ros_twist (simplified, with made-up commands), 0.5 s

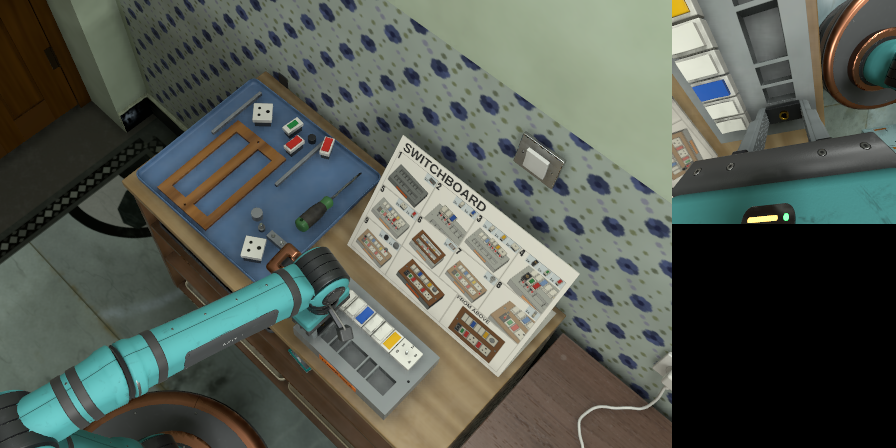R 469 -153 54, 0 0 -100, -99 16 0, 44. Camera 33 -493 1500, 39 27 -88, 58 -82 0

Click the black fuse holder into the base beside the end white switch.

twist: {linear: {x: 0.001, y: 0.000, z: 0.029}, angular: {x: 0.01, y: 0.00, z: 0.00}}
gripper: {position: 0.056}
